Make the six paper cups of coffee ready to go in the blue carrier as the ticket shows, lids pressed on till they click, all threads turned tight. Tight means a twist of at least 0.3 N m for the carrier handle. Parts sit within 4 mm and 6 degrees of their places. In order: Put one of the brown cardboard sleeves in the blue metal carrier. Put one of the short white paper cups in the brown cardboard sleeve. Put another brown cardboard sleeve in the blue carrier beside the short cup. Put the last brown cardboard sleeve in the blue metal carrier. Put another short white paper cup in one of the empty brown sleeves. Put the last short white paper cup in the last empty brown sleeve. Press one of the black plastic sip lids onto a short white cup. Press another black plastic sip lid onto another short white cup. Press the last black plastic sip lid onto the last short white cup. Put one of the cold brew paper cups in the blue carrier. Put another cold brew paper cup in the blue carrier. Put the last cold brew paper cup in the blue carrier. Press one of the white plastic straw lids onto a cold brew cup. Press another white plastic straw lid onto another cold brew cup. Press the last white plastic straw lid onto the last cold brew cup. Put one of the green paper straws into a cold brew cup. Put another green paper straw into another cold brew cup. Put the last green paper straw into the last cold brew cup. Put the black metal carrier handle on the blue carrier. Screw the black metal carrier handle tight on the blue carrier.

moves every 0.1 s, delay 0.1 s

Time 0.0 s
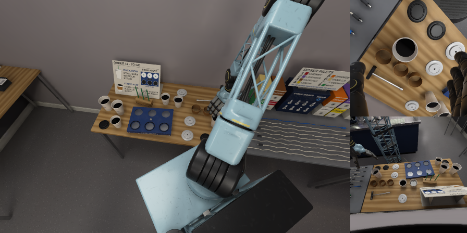C558 R577725405500600500412500452152t500408676i530590678m500590678r470590678e574547364

hold
B505500502
B517500506
B533500511
B547501516
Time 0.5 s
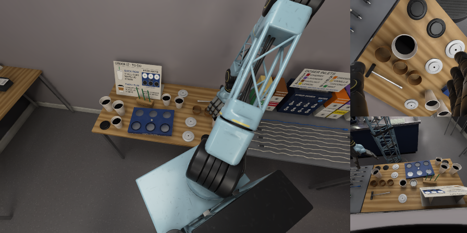C558 R577724406499600500412500452152t500408676i530590678m500590678r470590678e574547363

B556501519
B558501519
B554501517
B544501515
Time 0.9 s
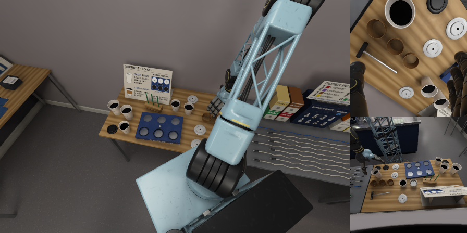C558 R577725405500600500412500452152t500408676i530590678m500590678r470590678e576547360

B529500509
hold
hold
hold
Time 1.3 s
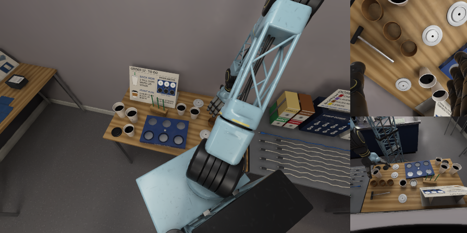C558 R578725405500600499412500452152t500408676i530590678m500590678r470590678e574547363

hold
hold
hold
hold
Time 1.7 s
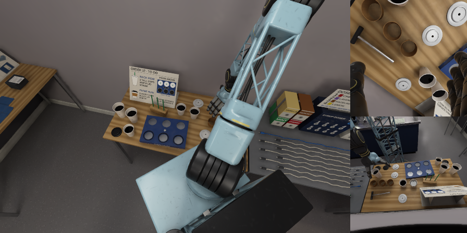C558 R577725405500600500412500452152t500408676i530590678m500590678r470590678e574547363

hold
hold
R500501500500501500500t500502500i500498500m500498500r500498500
R500502500t500506500i500494500m500494500r500494500
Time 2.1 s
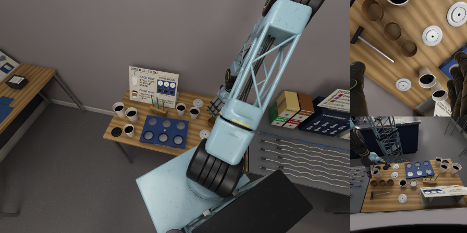C558 R577725405500600500412500452152t500408676i530590678m500590678r470590678e574547364

R499505501500502500500t500509500i500491500m500491500r500491500
R498508502500503500500t500510500i500490500m500490500r500490500
R498515503500504500500t500510499i500490499m500490499r500490499
R498521504500505500500t500508499i500490499m500490499r500490499
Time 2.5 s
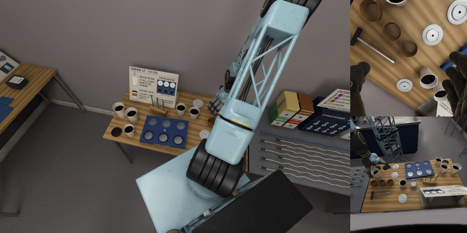C558 R577727406500600500411499455138t500418677i530579679m500579679r470579679e573549365

R497527505500505500500t500507500i500490500m500490500r500490500
R496530505500506500500t500506500i500490500m500490500r500490500
R496532505500507500500t500507500i500489500m500489500r500489500
R496534505500507500500t500508500i500489500m500489500r500489500
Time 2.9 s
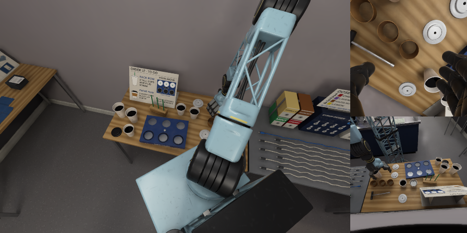C558 R576738408499600499407499462117t500426676i530566678m500566678r470566678e573557372

R496535506500507500500t500508499i500495500m500495500r500495500
R496534506500507500500t500508499i500495500m500495500r500495500
R496533506501507500500t500509500i500496500m500496500r500496500
R496533505501506500500t500499500i500499500m500499500r500499500
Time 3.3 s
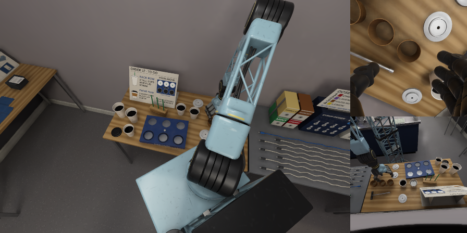C558 R574754410499600499404499473097t500436676i530557678m500557678r470557678e572572382

R496532505501506500500t500505500i500495500m500495500r500495500
R496529505500506500500t500501500i500499500m500499500r500499500
R497524504500505500500t500504500i500499500m500499500r500499500
R499520503500504500500t500504500i500499500m500499500r500499500
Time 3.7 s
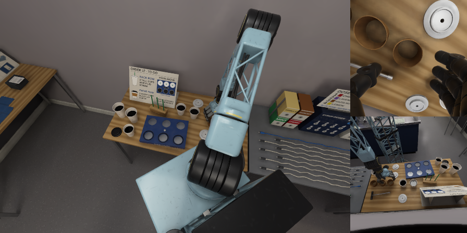C558 R573766412498600499402498481093t500439676i530555678m500555678r470555678e571584387

R499516501501503500500t500513500i500494500m500494500r500494500
R499512501501503500500t500503500i500501500m500501500r500501500
R499507501i500502500m500502500r500502500
Ri500503500m500503500r500503500
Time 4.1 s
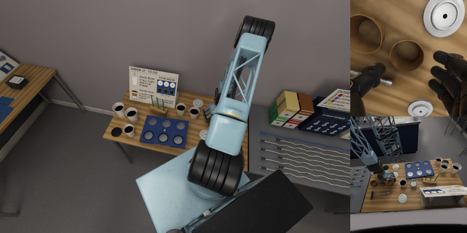C558 R572771413498600500401498485084t500445676i530553678m500553678r470553678e571588388

hold
hold
R500494499500501500500
R501489499500502500500
R504489499500507500500
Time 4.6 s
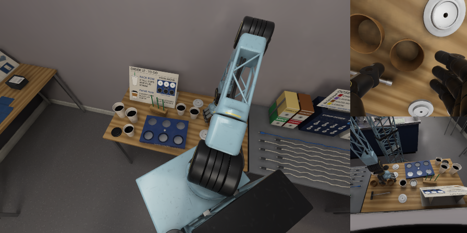C558 R572771413498600500401498485088t500443676i530555678m500555678r470555678e571588388

R506495498500513500500
R508499497500517500500
R509501497500520500500
R509501497500521500500
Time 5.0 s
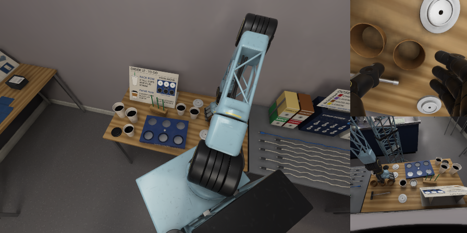C558 R575768412499600500400499504088t500443676i530555678m500555678r470555678e572585387

R509501497500521500500
R509501497500520500500
R509501496500520500500
R509501496500520500500
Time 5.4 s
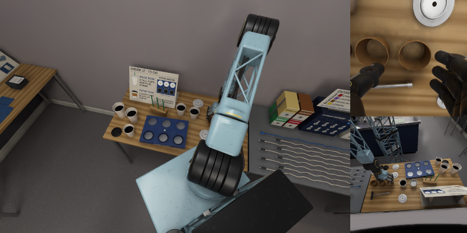C558 R578768411499600500405499530088t500443676i530555678m500555678r470555678e573586387

R509501496500521500500
R510501497500521500500
R510501497500520500500
R509501497500520500500
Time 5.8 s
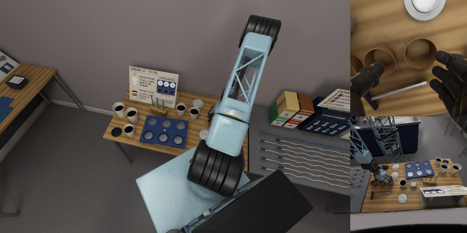C558 R582769410499600501419499559088t500443676i530555678m500555678r470555678e575586386

R509501496500520500500
R509501496500521500500
R510501496500521500500
R509501497501520500500
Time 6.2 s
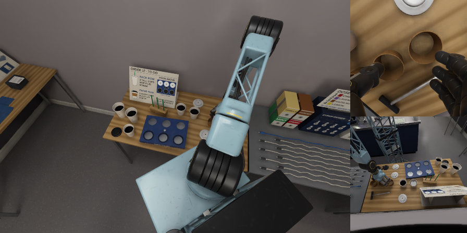C558 R586769408499600501437499577088t500443676i530555678m500555678r470555678e576587386

R509500497501520500500
R509500496500520500500
R510501497500521500500
R509501497500521500500
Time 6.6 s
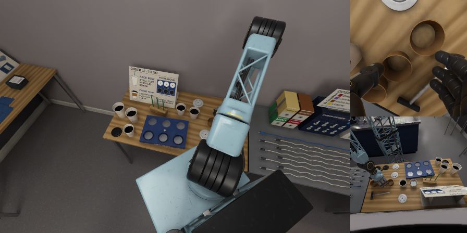C558 R589769407499600502462498592088t500443676i530555678m500555678r470555678e578587385

R509501497500520500500
R509501496500520500500e501501500
R509501496500520500500e501502500
R509501497500521500500e501501500
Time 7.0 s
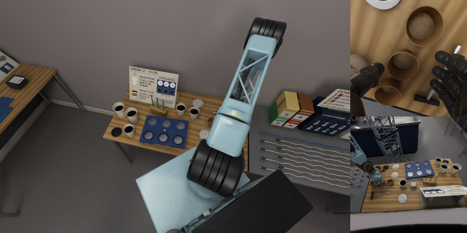C558 R594770405500600502494498600088t500443676i530555678m500555678r470555678e579588385

R509501497500520500500e501501500
R508502497500519500500e502502500
R507503497500516500500e502504500
R505507498500510500500e503507501
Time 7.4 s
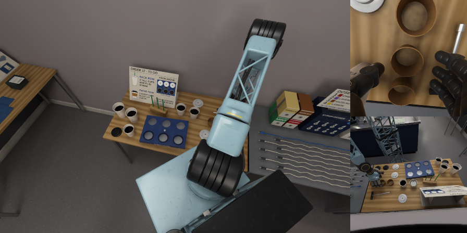C558 R597771404500600501521498598088t500443676i530555678m500555678r470555678e580589385

R503510499500505500500e503511502
R501508500e503508501
R500504500e502504500
Re500500500
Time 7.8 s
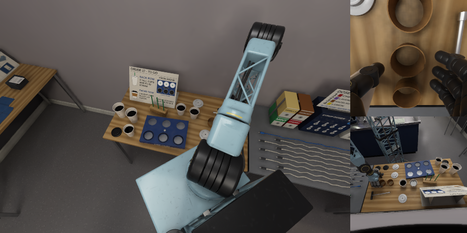C558 R598774404500600501528499596088t500443676i530555678m500555678r470555678e581592385

hold
hold
hold
R500505499
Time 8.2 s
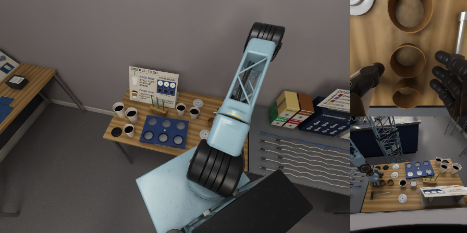C558 R598774404500600501528499596088t500443676i530555678m500555678r470555678e581592385

R500511499
R499517499
R499520500t500502500i500498500m500498500r500498500
R499518500t500505500i500495500m500495500r500495500
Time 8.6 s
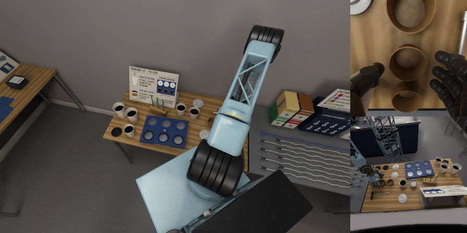C558 R598779403500600501528499596088t500443676i530555678m500555678r470555678e582597386

R500513501t500508500i500491500m500491500r500491500
Rt500505500i500495500m500495500r500495500
R500502500t500505500i500495500m500495500r500495500
Rt500505500i500496500m500496500r500496500
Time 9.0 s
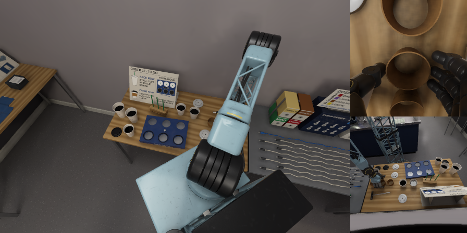C558 R598784404500600501528499596075t500449676i530548678m500548678r470548678e583601386

Rt500502500i500499500m500499500r500499500
Rt500503500i500499500m500498500r500499500
hold
Rt500504500i500498500m500496500r500498500
R499496500
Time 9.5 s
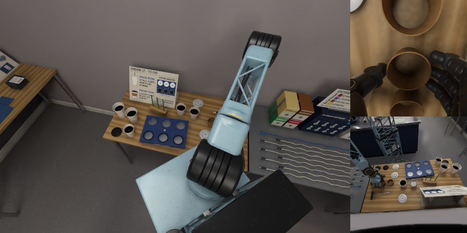C558 R598784404501600501528499596072t500451676i530545678m500547678r470545678e583601386

R499489500i500498500r500498500
R500483500i500498500m500495500r500498500
R500481499t500504500
R500485499
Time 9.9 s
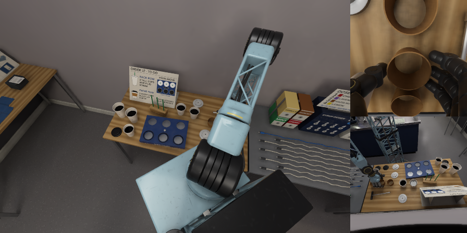C558 R598779404501600502528498596071t500452676i530543678m500547678r470543678e582597386

Ri500499500r500499500
hold
hold
hold
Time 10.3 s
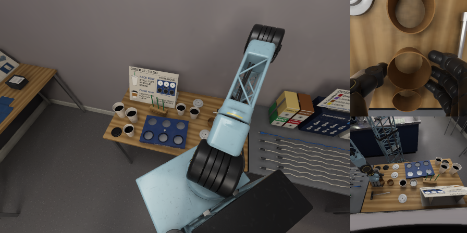C558 R598776404500600501528498596071t500453676i530543678m500547678r470543678e581593385

R499493500
R498485499
R494475498
R488470495
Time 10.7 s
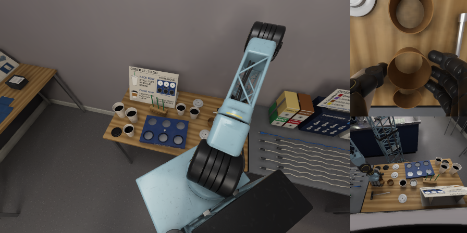C558 R597772403501600502528498596071t500453676i530542678m500547678r470542678e581591385

R477473491
R466480487500500500500
R456490484
R450495483
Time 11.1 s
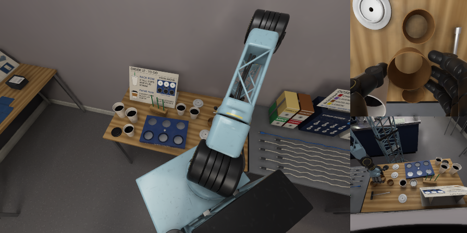C558 R587763400501600502528498596071t500453676i530542678m500547678r470542678e577580383

R446499481
R446499480e491497503
R446500480t500504499i500499500m500494499r500499500e493500503
R447500480e492502504
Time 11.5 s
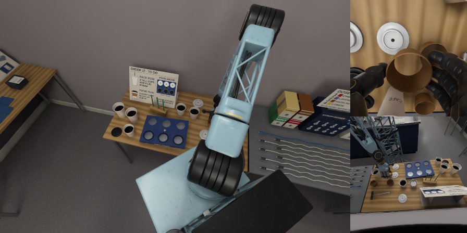C558 R566762392501600502528498596070t500453676i530542678m500546679r470542678e571577384

R446500481500500501500e487504506
R445499480
R445499480
R446499480
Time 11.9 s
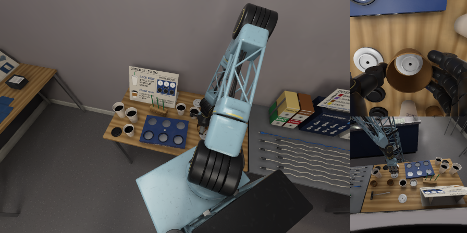C558 R544761385501600502528498596069t500453676i530542678m500546678r470542678e567578386

R446499481
R446499480e477511511
R446499481e476513511
R449500481e475515510
